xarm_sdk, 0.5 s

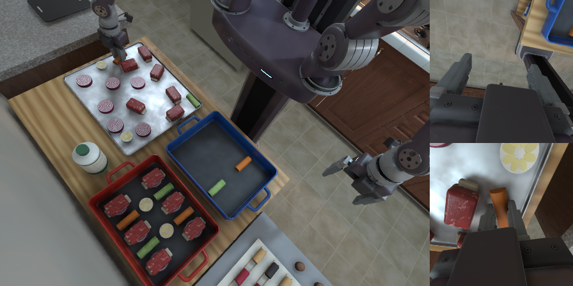R 360 -467 26, 0 0 -100, 37 -93 0, 23. L 217 444 231, 0 0 -100, 1 -100 0, 94. Base. Camera 638 256 774, -38 -21 -90, -72 67 15
right.set_servo_cartesian([360.4, -466.9, 25.9, -179.7, 0.2, 21.9])
right.set_gripper_position(207)
left.set_servo_cartesian([216.6, 444.1, 231.2, 180.0, 0.2, 0.7])
left.set_gripper_position(850)
base.move(0.0, 0.0, 0.0)

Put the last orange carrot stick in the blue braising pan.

right.set_servo_cartesian([365.6, -425.4, 99.2, -180.0, 0.1, 21.3])
right.set_gripper_position(180)
left.set_servo_cartesian([216.1, 444.2, 231.4, 179.9, 0.2, 0.7])
base.move(0.1, 0.0, 0.0)
